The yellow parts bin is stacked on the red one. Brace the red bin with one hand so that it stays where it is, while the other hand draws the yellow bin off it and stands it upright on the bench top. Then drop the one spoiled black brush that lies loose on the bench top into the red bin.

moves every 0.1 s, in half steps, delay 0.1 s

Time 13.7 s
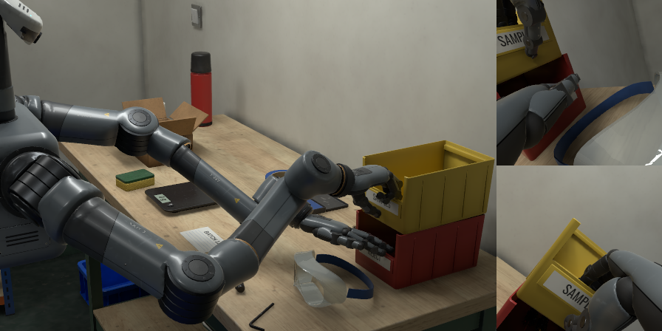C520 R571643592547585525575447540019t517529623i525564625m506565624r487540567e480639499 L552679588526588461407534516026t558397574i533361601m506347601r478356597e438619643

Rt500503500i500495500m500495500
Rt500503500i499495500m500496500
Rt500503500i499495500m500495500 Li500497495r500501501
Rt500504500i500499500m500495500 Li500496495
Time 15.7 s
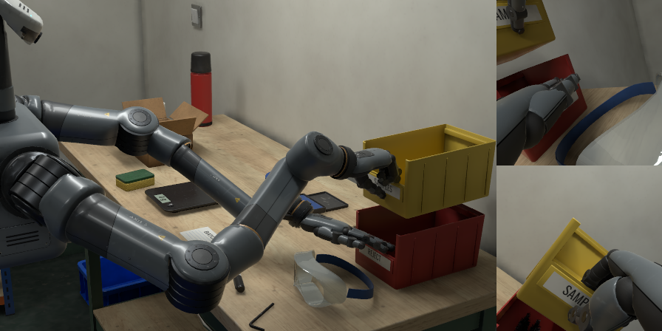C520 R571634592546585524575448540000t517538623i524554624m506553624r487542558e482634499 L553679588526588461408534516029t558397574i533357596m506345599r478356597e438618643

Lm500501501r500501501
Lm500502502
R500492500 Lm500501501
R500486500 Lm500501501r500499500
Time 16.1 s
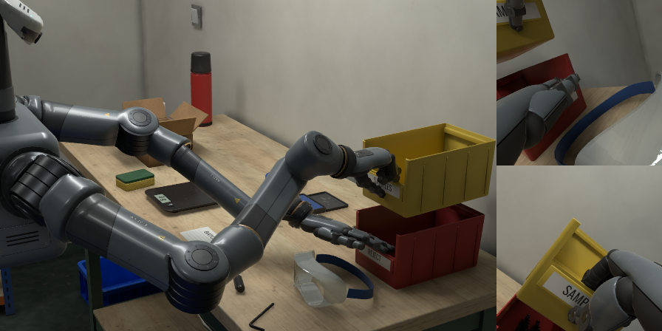C520 R571634592546585525575448540000t517538622i524553624m506553624r486542556e482634499 L553679588526588461407534516028t558397574i533357596m506346601r478356598e438619643

R498482501
R494482500 Lr500501501
R494482500 Lr500501500
R494484502 Lr500501500
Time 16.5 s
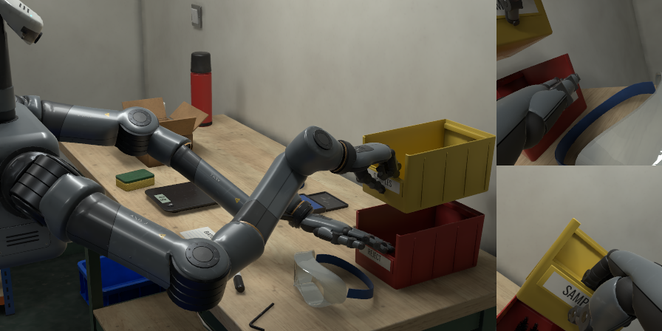C520 R571631592546585525575447540000t517538622i524553624m506553624r486542556e482633499 L553679588526588461408534516028t558397574i533357596m506347601r478355596e438619643

R491486504 L497482499r500501502
R487488505 L497448499r500501501
R484488504500502496500 L472442505
R484490502 L431458510
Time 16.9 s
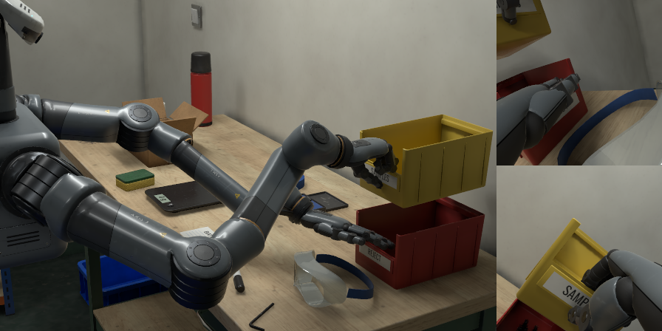C520 R569629593546585525575447540000t517538622i524553624m506553624r486542556e483633499 L552673588526588461407534516028t558397574i533357596m506347601r478356598e437613649

R483494507 L406466518500500500500r500501500
R482496509 L402470524r500501500e441500596
R483496507e501498497 L404474529502498499500r500497496e439496584
R484498502502502499500 L408478539504494499500r499495494e432494579
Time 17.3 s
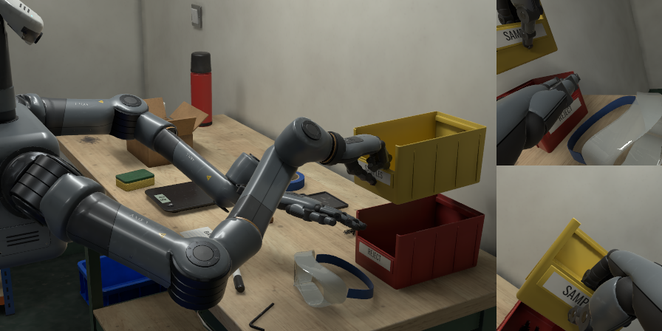C520 R566628594547585524575447539000t517538622i524553624m506553624r486542556e483633499 L533666593527588461407535515028t558397574i533357596m506347601r479361604e424616671

R478496504t506529486i499489495m500486492 L416478553506492498500
R466498511503502497500 L425478566507488497500
R452496519503504497500 L433480576509486496500
R440498522501504497500 L437480579509484494500
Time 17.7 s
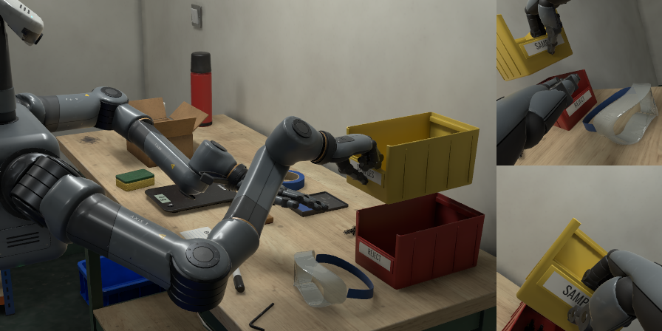C520 R560628596547585524576447538000t517538622i524554623m506553624r486542556e482635499 L516661606532589468407537509028t558397574i533357596m506347601r478358601e409614685

R429498526499504498500 L439480580510484494500r500501500e423482544
R417498531501506497500e502512516 L439482580511484496500r500497496
R412496533501506497500 L439480580511484496500
R412496533501506497500 L440480582510484494500
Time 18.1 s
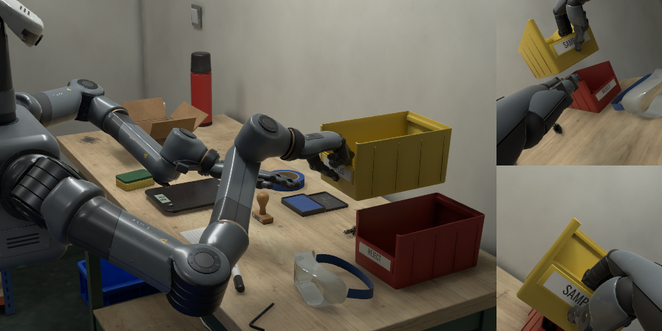C520 R544628602549585522577447535000t517538623i524554623m506553624r486542556e482637503 L503656624540589480409541501028t558397574i533357596m506347601r479360602e391611694

R410498534501506497500 L440482582510482494500
R410498534502506499500 L440482582511482496500r500501500
R412498533500506500500e508506548 L441482579511484496500r500497496e412468507
R412498533499506498500 L441482579510484494500e412464500
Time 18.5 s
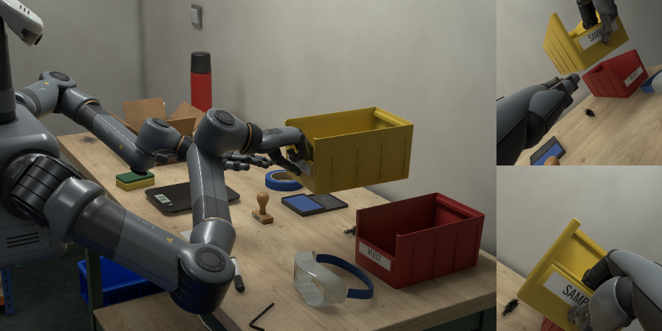C520 R524628610549585520579447531000t517538623i524554623m506553624r486542556e484641512 L490652643546588493411546492028t558397574i533357596m506347601r479360603e372606697

R414506532501506497500 L441480579510482494500
R416518531501506497500 L442482581511482496500
R429534526 L446482575509484496500
R445554520499504498500e490520523 L450484565509486494500r500501500
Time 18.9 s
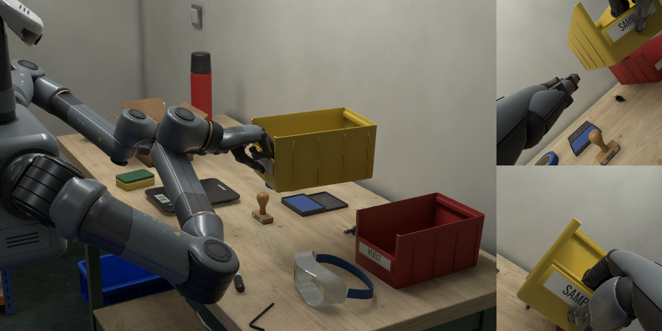C520 R506631617550584518580446527000t517538623i524554623m506553624r486542556e484644523 L478648661550586506415551485028t558397574i533357596m506347601r478359601e353598695

R468568511e488522503 L468490543r500497496
R486570503e486524486 L488496518502496499500
R498572501e485522478
R502572499e484520476
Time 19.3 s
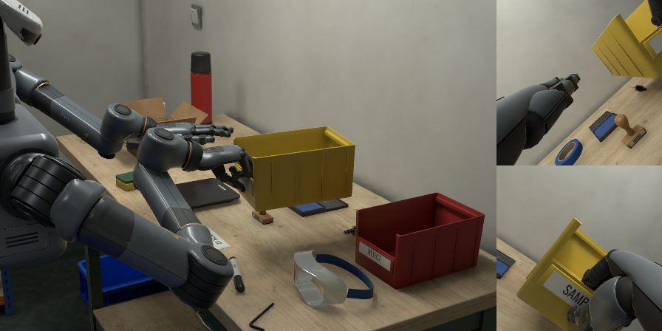C520 R500646619551585516580447526000t517538623i524554623m506553624r486542556e481649522 L472646669552585511417553481028t558397574i533357596m506347601r479359601e347595693

R499570498e484520476
R497570499e486518480 L497500499
R497568499e486516482
R500566500e486516486
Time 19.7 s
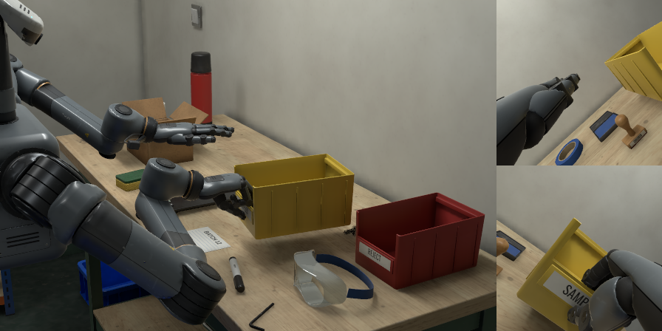C520 R500662619550585516581447526000t517538623i524554623m506553624r486542556e477653518 L472646669552585511417553482028t558397574i533357596m506347601r478359601e347595693

R500556500i499489496m500486491e487514490
R499542498t505527487i499490496e491510493
R497524499500500500500t502514495i500495498m500493496e494504496
R498510501t500499500i500499500m500500501
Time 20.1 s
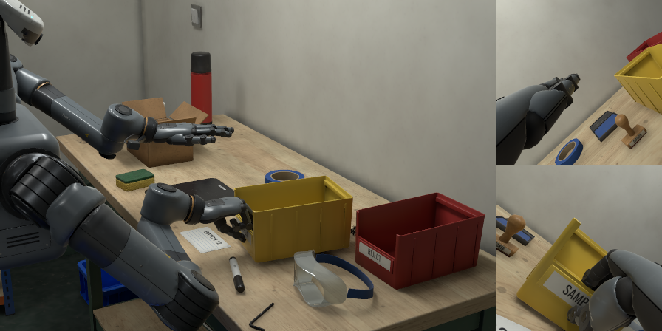C520 R500673619550585516581447526000t517538623i524554624m506553624r486542556e475656516 L473646669552585511417553482028t558397574i533357596m506347601r478359601e347595693

Ri500501500m500501500
R500506500t500498500i500501500m500501500
Rt500498500i500501499m500502499
Rt500497500i500502499m500503499
Rt500494500i501506500m500508500r500500503
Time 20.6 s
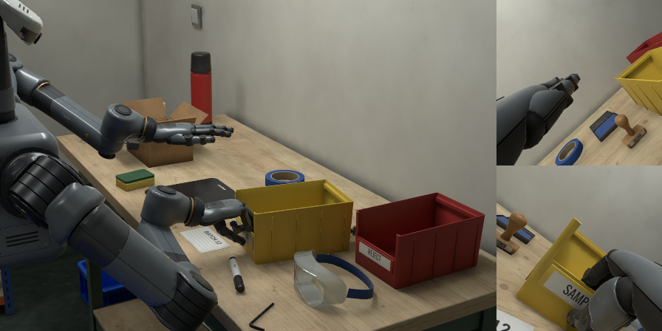C520 R500673619550585516581447526005t517535623i524557624m506556624r486542556e475656516 L472646669552585511417553481028t558397574i533357596m506347601r478359601e347595693

Rt500495501i501507501r500499505
Rt500497501i500504501r500496507
Rr500498509
R500502500r500500509
